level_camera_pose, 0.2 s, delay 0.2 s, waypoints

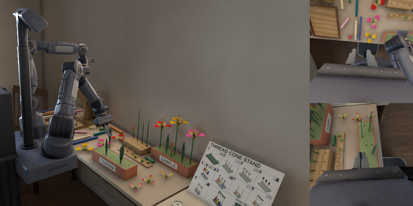R -219 746 1634, 49 75 -45, -69 1 -73, 2. L -440 490 1840, -1 100 0, 69 0 -72, 32. Base. Camera 925, 2 30 95, 100 -8 0
R445687658549575455431501427002 L390622710499600500569500428032 B500500500

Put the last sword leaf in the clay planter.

R444687657549575455432500426000 L390622710500600500569500428032 B500501500
